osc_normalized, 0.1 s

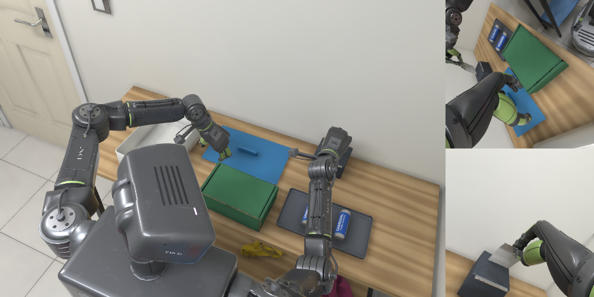R 752 -252 198, 69 -8 -72, 72 -8 69, 0, tips 15 37 124, 23 49 125, 6 50 125, -10 41 58, -22 41 52. L 576 123 153, 31 26 -91, 7 95 30, 62, tips 15 -8 124, 24 -85 125, 6 -85 125, -10 -40 66, -21 -39 59. Base. Camera -195 -221 1114, 62 24 -75, 39 -92 2

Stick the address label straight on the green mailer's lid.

[-0.088, 0.113, 0.024, 0.000, 0.000, 0.000, 1.00, 0.000, 0.000, 0.000, 0.000, 0.000, 0.000, 0.000, 0.000, 0.000, 0.000, 0.000, 0.000, 0.000, 0.000, 0.000, 0.000, 0.000, 0.000, 0.000, 0.000, 0.000, -0.29, 0.000, 0.000, 0.000, 0.000, 0.000, 0.000, 0.000, 0.000, 0.000, 0.000, 0.000, 0.000, 0.000, 0.000, 0.000, 0.000, 0.000, 0.000]
